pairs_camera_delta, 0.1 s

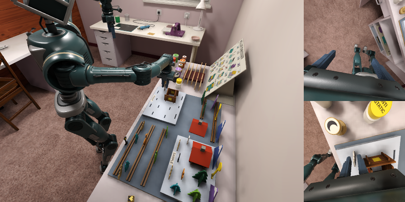R 93 -107 1049, 0 70 71, 93 26 -26, 19. L -281 -477 1038, 0 71 71, 41 65 -64, 110. Base. Camera 1601, 0 -71 -71

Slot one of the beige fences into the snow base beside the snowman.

R: position x=+0 y=-2 z=-2 rotation rx=+0.3 ry=+0.1 rz=-0.1 | L: position x=-1 y=+0 z=+0 rotation rx=+0.0 ry=+0.1 rz=+0.0 | base forward=+0 left=+0 turn_left=+0.0
